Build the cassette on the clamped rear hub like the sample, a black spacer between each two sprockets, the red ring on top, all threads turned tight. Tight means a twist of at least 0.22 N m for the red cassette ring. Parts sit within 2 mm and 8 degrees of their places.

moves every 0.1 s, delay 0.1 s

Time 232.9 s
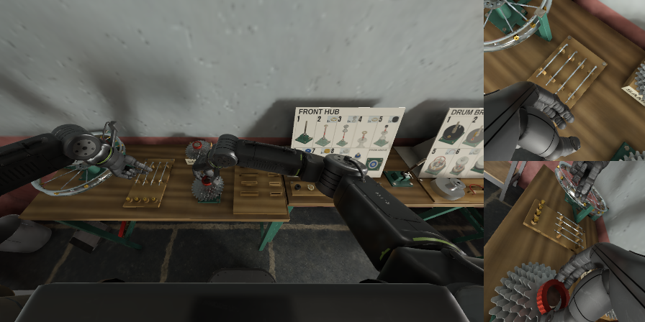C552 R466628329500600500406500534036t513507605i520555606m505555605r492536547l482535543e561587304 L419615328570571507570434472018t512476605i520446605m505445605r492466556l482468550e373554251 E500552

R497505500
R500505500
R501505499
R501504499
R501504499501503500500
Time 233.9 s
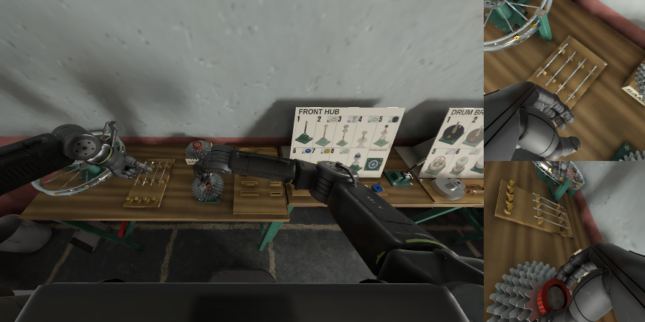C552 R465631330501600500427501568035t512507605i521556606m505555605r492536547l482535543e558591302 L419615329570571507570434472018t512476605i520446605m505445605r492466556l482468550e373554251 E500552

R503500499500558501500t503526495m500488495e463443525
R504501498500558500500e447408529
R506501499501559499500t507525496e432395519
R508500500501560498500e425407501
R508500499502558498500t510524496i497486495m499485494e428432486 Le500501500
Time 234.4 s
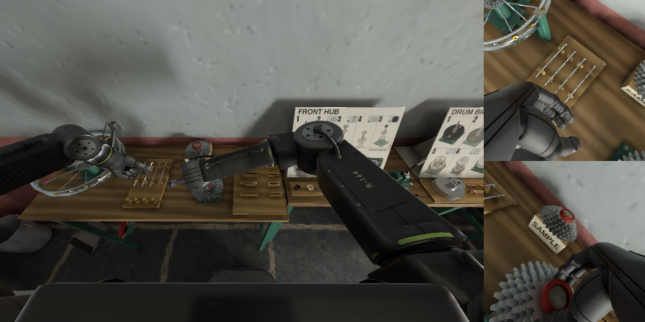C552 R466632329499600499500501600034t509509604i521556606m505557605r492536547l482535543e541567310 L418615328570571507570434472018t512476605i520446605m505445605r492466556l482468550e372554250 E500552

R506499499502542499500e449459484
hold
R503500499500509500500t504525496i498485496m501488496
hold
R501500499t501525496
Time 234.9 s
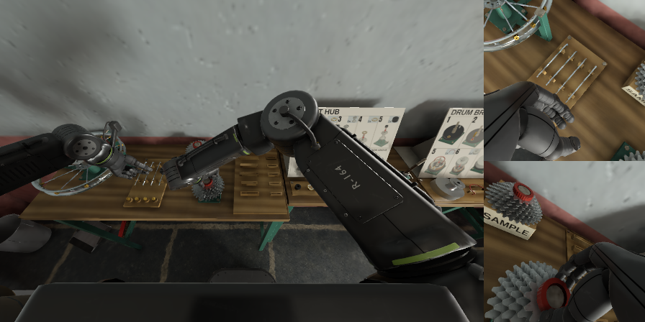C552 R468631330500600500543500590035t515508605i521556606m505554605r492536547l482535543e523549306 L419615329570571507570434472018t512476605i520446605m505445605r492466556l482468550e373554251 E500552

hold
Rt500513499i499493498m500494498
Rt501500500i499500500m499500500
Rt500499500i500501500m500501500
Rt500499500i500502500m500502500
Rt500499500i500502500m500502500
Rt500498500i500503500m500503500
R501499499t499494499i500511499m500514499r500499503l500499502
Rt499494500i499515499m500515500
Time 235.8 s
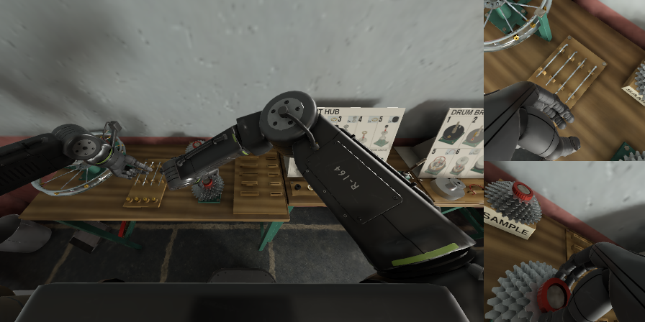C552 R468632330500600500544500590041t515505605i521559606m505558605r492536547l482535543e523549306 L419615329570571507570434472018t512476605i520446605m505445605r492466556l482468550e373554251 E500552

Rt498498500i499512499r500499506l501498505
Rt499502500r500499504l500499503
Rt499505500i500501500r500500503l500500503
R499500497t499505500r500500502l500500501
R496500502500498500500l500500501
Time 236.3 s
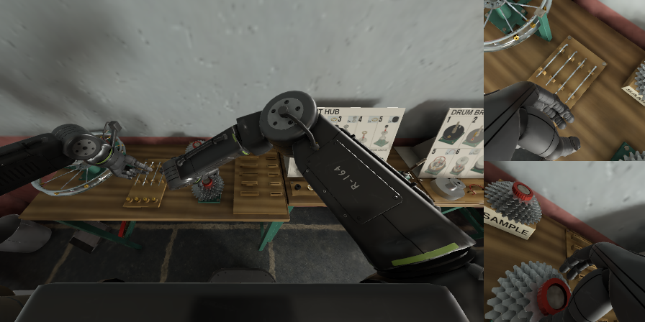C552 R468631330500600500544500590058t513502604i520573605m505572605r492534553l482533548e523549306 L419615329570571507570434472018t512476605i520446605m505445605r492466556l482468550e373554251 E500552

R492500512500493500500r500500502l500500501e500508500
R491499521500489500500e504513503
R494499525500486500500r500499501l501499502e511517504
R501499524501486500500t500504500e517515507 Le500497501
R509500522501485500500t500507500e523513508
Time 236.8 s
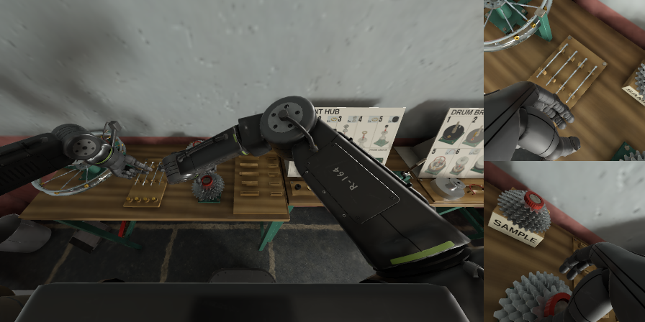C552 R465631335501600500534500594060t513500604i520573605m505572605r492534555l482533549e524552307 L419615329570571507570434472018t512476605i520446605m505445605r492466556l482468550e373554251 E500552

R516500516501485500500t497509500e529510509
R521500508500485501500t493510500e534511510
R522500498500485500500t491508501e537511508
R519500488500485500500t487501501e534514506
R512501480500484500500t486495500e526513504
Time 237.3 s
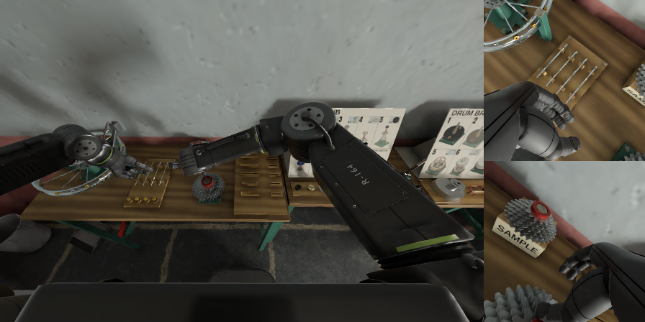C552 R470632341501600500515500599045t521515604i520573605m505572605r492534555l482532550e536557310 L419616328570571507570434472018t512476605i520446605m505445605r492466556l482468550e374553251 E500552

R502501475501484500500t489491500e519515502
R492501475501485500500t493488500e510517500
R483500479500485500500t498489500e502519498
R478499487500486500500t502491500e497521496
R475499495500485501500t505495500e493521495
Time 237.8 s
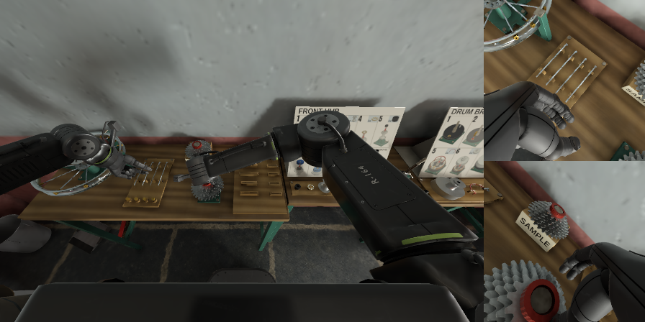C552 R469631333501600500493500600053t503507604i520573605m505572605r492534555l482532550e543563311 L418615328570571507570434472018t512476605i520446605m505445605r492466556l482468550e372553251 E500552

R477499504500486501500t507499500e493520495
R480500511500486501500t509503501e495518495
R486499517500486500500t508506501e499517496
R494500521501486500500t504508500e504515497
R504500521501485500500t500510500e513511499
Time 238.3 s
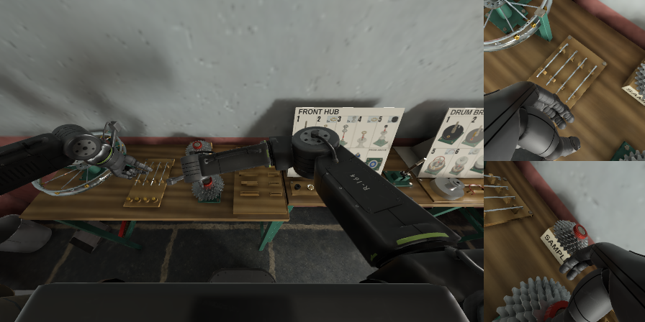C552 R460632335501600500472500596062t515498604i520573605m505572605r492534555l482532550e541571310 L419615329570571507570434472018t512476605i520446605m505445605r492466556l482468550e373553252 E500552

R513500517501485501500t496510500e520506501
R520500509500485501500t494508500
R523500500500485500500t489503500
R521500490500485500500t487496501
R516501481500485500500t487488501
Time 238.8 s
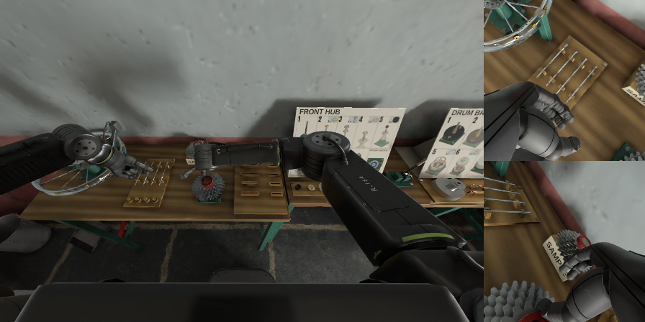C552 R463632340500600500453500588041t521519603i520573605m505572605r492534555l482532550e549573309 L419615328570571507570434472018t512476605i520446605m505445605r492466556l482468550e373553251 E500552

R508501474500485500500t491484501
R498501471500485500500t497483500
R489500474500485500500t502485500
R481500479500485500500t506491500
R478500488500486500500t507496501
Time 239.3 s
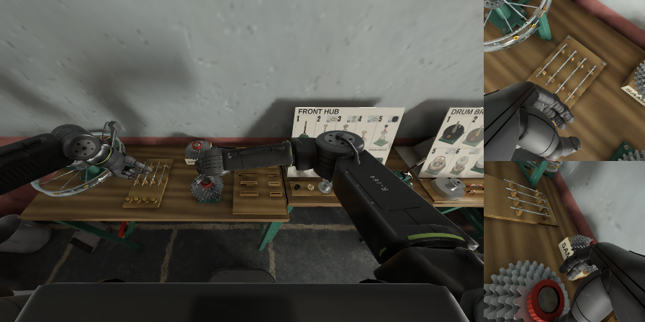C552 R465632332500600500435500576057t504503603i520573605m505572605r492534555l482532550e554573310 L418615328570571507570434472018t512476605i520446605m505445605r492466556l482468550e372553251 E500552

R477500497500486500500t508501501e481494501
R480499506500486500500t506504501
R484499513500485500500t504508501
R492499517500486500500t500510501
R501499519500486501500t496511501
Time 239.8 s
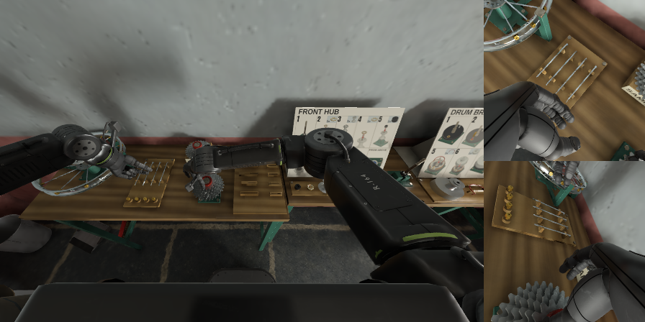C552 R456632331501600500421501561064t518496604i520573605m505572605r492534555l482532550e548571310 L419615329570571507570434472018t512476605i520446605m505445605r492466556l482468550e373553251 E500552

R511500518500485501500t494510500
R519501513500485501500t487507500
R524501504501485500500t486500500
R526502494501485500500t487492500
R522502484500485500500t490485500
